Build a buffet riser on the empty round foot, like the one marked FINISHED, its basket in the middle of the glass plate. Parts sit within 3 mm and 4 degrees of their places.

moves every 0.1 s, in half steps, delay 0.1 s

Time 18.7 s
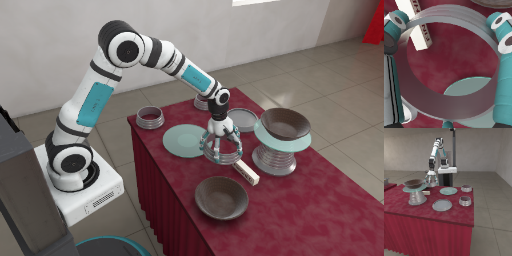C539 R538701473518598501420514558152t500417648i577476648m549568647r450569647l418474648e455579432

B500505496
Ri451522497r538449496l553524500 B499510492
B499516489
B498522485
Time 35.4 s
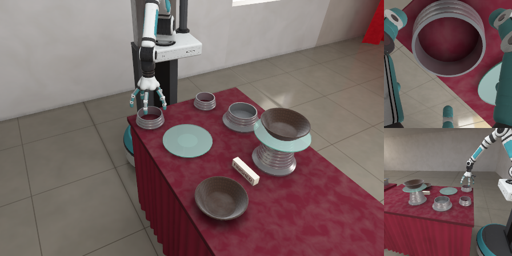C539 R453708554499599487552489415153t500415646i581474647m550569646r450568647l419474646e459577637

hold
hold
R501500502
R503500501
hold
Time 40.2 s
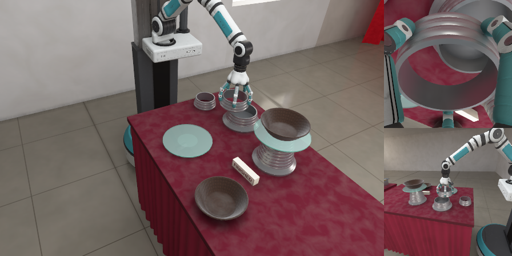C539 R566700562497599488544490410131t500426648i570477648m543559648r457560649l431477648e505591636

R552512502499500498500
R530518504499502498500
R512510503
hold
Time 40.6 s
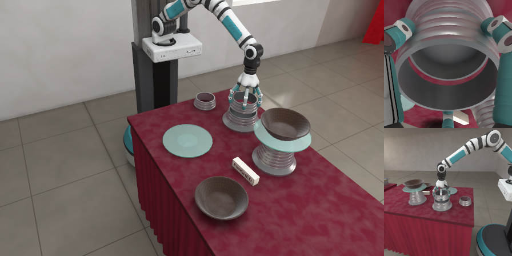C539 R574703562497599488543490410131t500426648i570477648m543559648r457560649l431477648e511596634

Ri449519492m467457491
hold
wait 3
R496496500
hold
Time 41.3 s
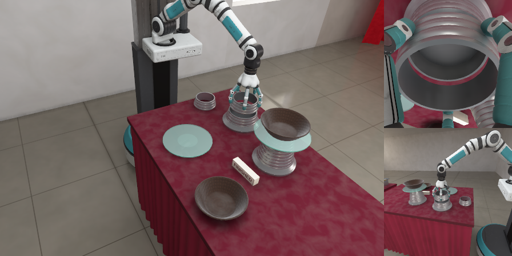C539 R574703562497599488543490410131t500426648i570477648m543559648r457560649l431477648e510596634

hold
hold
R497506499r533458492l550520491
R497516499
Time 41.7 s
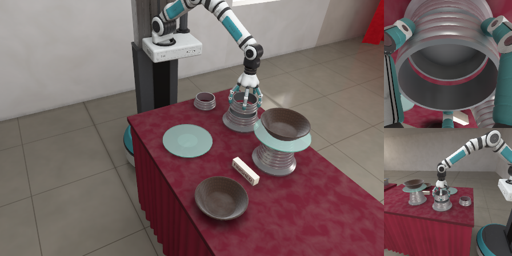C539 R574704562497599488543490410131t500426648i570477648m543559648r457560649l431477648e510596634

R497518499
R496516500
R496512502
R496510502
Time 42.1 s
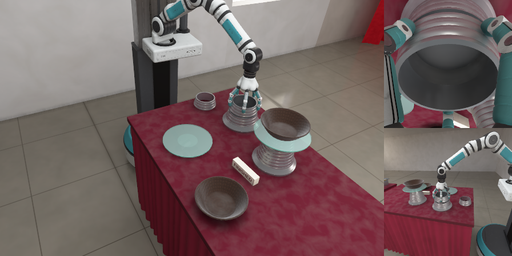C539 R574708562497599488543490410131t500426648i570477648m543559648r457560649l431477648e511598633

R498508501
R498508501
hold
hold
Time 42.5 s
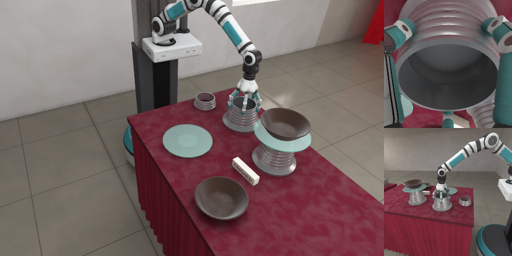C539 R574710562498599488543490410131t500426648i570477648m543559648r457560649l431477648e512598633

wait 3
R498500501t500518501i473510500m483477500r517478500l526511500
Rt500499500i500500501m500500501r500500501l500500501
Ri501500500m500501500r500501500l499500500
hold
Rt500499500m500499500r500499500
Ri500500501m500500501r500500501l500500501
hold
R496498502
Rt500498499i504499498m502503498r497504498l496499498
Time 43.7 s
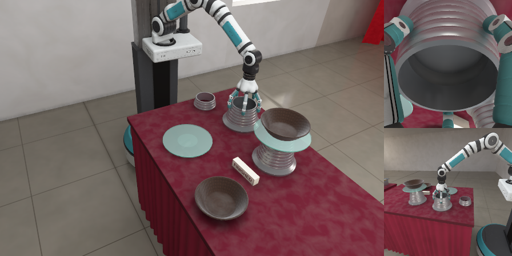C539 R574710562497599488543490410138t500423648i573476649m545562648r455563649l427476649e512599633

R496486502t500493499i506498498m504506498r496505498l493498498
R498464501t500492499i507498498m505506498r496506498l492498498
R498444501499500498500t500504499i500500499m499499499r500500499l501500499
R498432501497502497500t500508500i496501500r502497500
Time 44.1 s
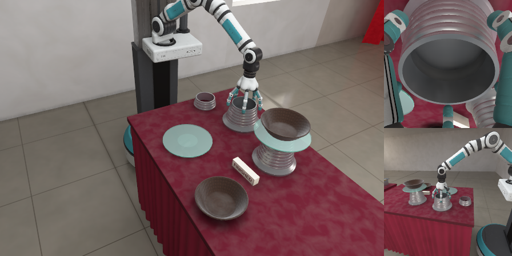C539 R574702562498599487542489410145t500421647i578475647m548566647r452567647l423475647e510596634

R488436508491502491500i496501500m497496500r502497500l504501500
R475450518483504482500i496501500m497496500r502497500l504502500
R462468527477506475500i496501500m498497500r502497500
R452484533477506473500r502497500
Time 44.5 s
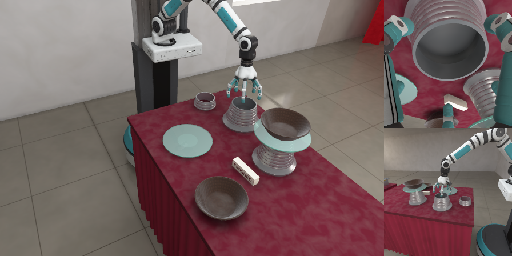C539 R569693566512596473536471412136t500425647i573476647m544561646r455563647l428477647e501583643

R446498540479508474500t500501500i494502501m496494501r503496501l506502501
R441508543479508474500t500511501i482506501m488484501r511485501l519506501
R441512543482510475500t500499500i501500500m501501500r500500499l499500500
R444512541487510477500i506498499l494498499
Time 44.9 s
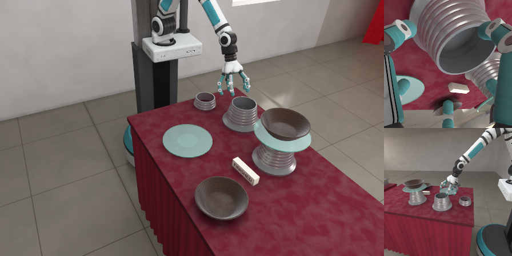C539 R558694573526588460525454415118t500431648i562480648m538552648r461554648l438480648e488573655

R441512545494510483500t500494499r495507499
R430516554506514489500
R427516556514516496500
R437512545519514502500
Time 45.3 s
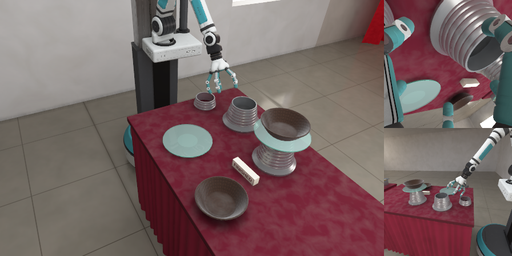C539 R544697584530586459512454412134t500425647i571477647m544561647r456561647l429477647e480569662

R447512538521514508500
R447514538526512512500
R447518538529512515500
R452522533532512516500
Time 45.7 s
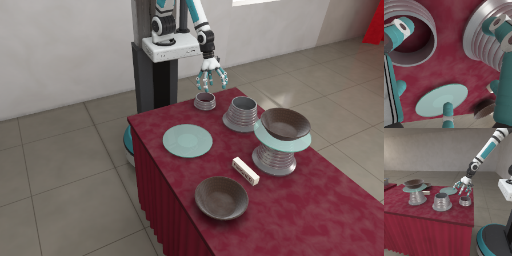C539 R532701593519594473505472404134t500425647i571477647m544561647r456561647l429477647e477567664

R460528527530510517500
R473532517522508514500
R485526509516504510500
R494512505
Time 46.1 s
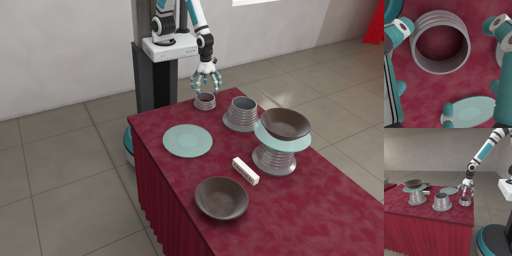C539 R526708598508599489502489401134t500425647i571477647m544561647r456561647l429477647e480570658

hold
R498498501
hold
R497510499
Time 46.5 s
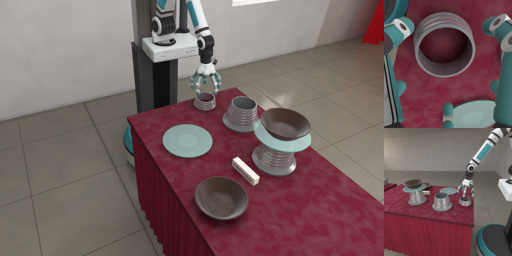C539 R526708598507599490502490401134t500425647i571477647m544561647r456561647l429477647e480570658

R497532499500502500500
R497552499
R497564499
R498564501t500504500i497501500m498498500r501498500l503501500
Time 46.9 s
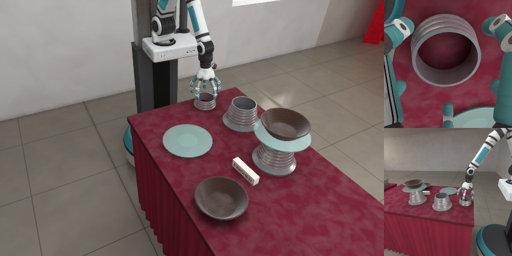C539 R526719598507599490501490400134t500425647i571477647m544561647r456561647l429477647e486574651

R498552501t500505500m498497500
R498532501t500514500i484505501m490486501r510487501l516505501
R496512502t500501500i499500500m499499500r501499500l502500500
R496502502t500501500i494502500m496495500r503495500l506502500
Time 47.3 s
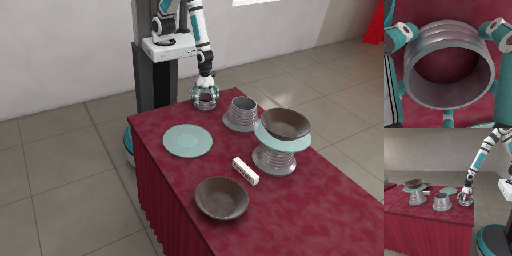C539 R526727598507599490501490400117t500434647i563480647m539554647r461554648l437480647e490577645

Rt500495500i505498499m503504499r497504499l495498499
Rt500498500i499500500m499499500r501499500l502500500
Rt500503500i501500500m501501500r503496500l500499500
Rt500508500r505492500l501500500
Rt500510500i501500500r506492500l499500500
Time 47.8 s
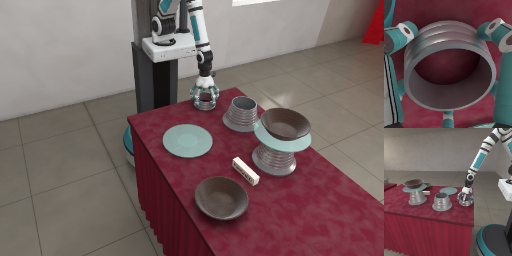C539 R526727598507599490501490400116t500434647i565479647m540555647r462552647l437479647e490577645

Rt500504500i495502500m497495500r503496500l506502500
Rt500517499i474508498m484478498r515479497l526509498
Rt500531495i457514491m473463491r525463489l543514490
Rt500537492i451516486m469458486r530457484l548516485
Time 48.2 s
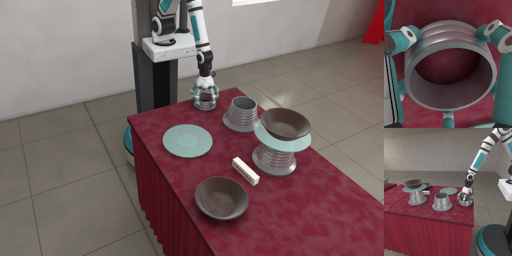C539 R526727598507599490501490400111t500437646i561480647m538552647r463551647l441480647e490577645

Rm470459486
hold
Rl547516486
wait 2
R498476501
R500452500500504500500
R506428495500512500500
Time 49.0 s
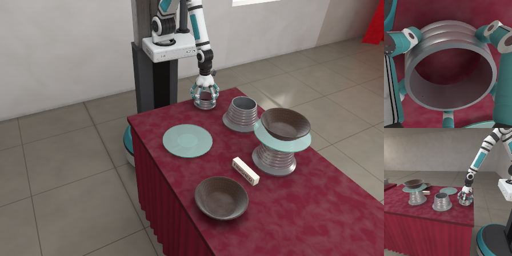C539 R526720598506599490499491400111t500437646i561480647m538552647r463551647l441480647e488575649

R515412489500518500500
R524402480500524500500
R532400474502530499500
R540402468502532499500
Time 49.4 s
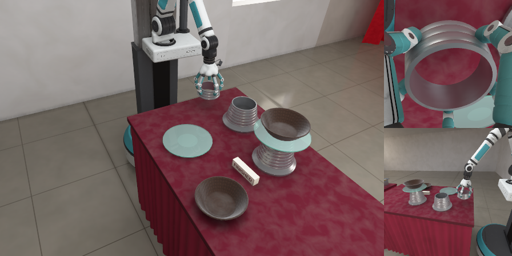C539 R531702594505599490482491402111t500437646i561480647m538552647r463551647l441480647e482570658

R547406463501534502500l546517486
R559426455501536502500
R572452447500536500500
R581476438500534500500
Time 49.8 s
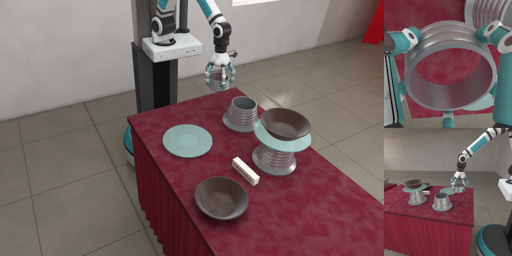C539 R547686582501599490454491412111t500437646i561480647m538552647r463551647l441480647e486572656

R584492435499534498500
R584498435497532499500
R583498437497530499500
R577502442497526499500
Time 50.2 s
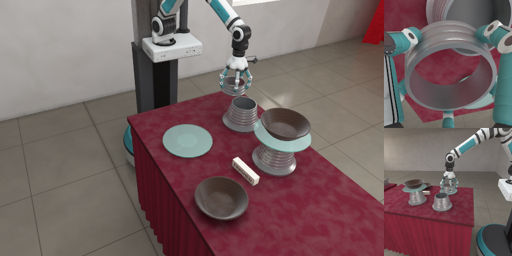C539 R566686568498599489434491426111t500437646i561480647m538552647r463551647l441480647e500583643

R563510451497520499500
R539522469497514499500
R517530485497508499500
R505518496498504496500
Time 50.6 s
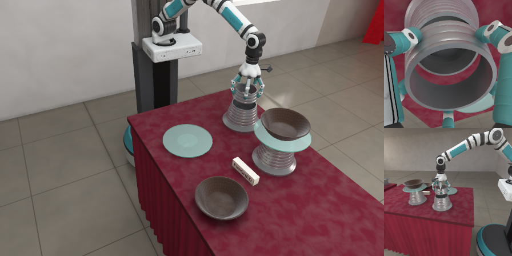C539 R574691561496599489427490432111t500437646i561480647m538552647r463551647l441480647e508592636

R498504501
hold
hold
R496508502r529457484l546518486
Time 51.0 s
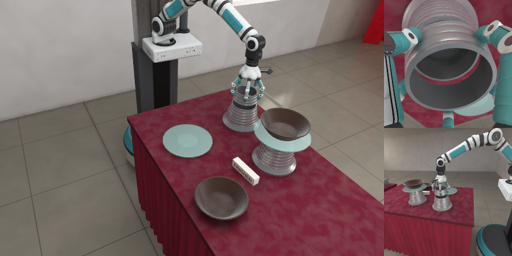C539 R574692561498599488426490433111t500437646i561480647m538552647r463551647l441480647e508593636

R496518502
R496520502
R496516502
R496512502
